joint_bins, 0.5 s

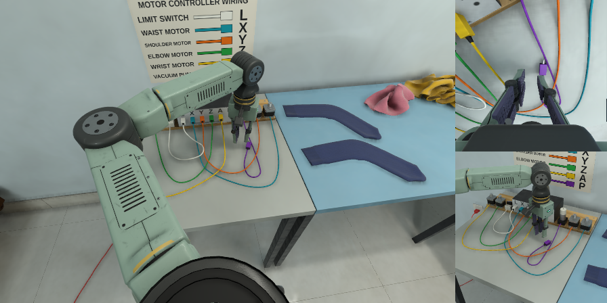R joints -32 92 88 93 88 92 141, 754 -134 58, 0 1 -100, -38 -93 -1, 23. Torso joints 621. Camera 233 -11 587, 65 -9 -75, -14 -99 0

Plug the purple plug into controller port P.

135 124 132 131 132 124 120 49 128
